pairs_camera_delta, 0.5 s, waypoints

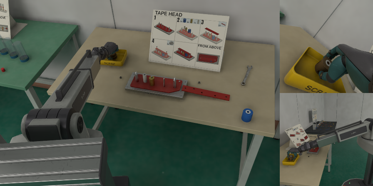R -167 -241 1686, 24 33 91, 27 -93 26, 40, tips 15 18 122, 25 72 123, 7 72 123, -8 28 64, -17 30 57. Base. Camera 1058, -10 -70 -71

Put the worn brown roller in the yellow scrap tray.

position x=+0 y=+0 z=+0 grip=+15 thumb thumb_x=+0 thumb_y=-8 thumb_z=+0 index index_x=-1 index_y=+12 index_z=+0 middle middle_x=+0 middle_y=+11 middle_z=+0 ring ring_x=+0 ring_y=+0 ring_z=+4 little little_x=+0 little_y=-1 little_z=+4
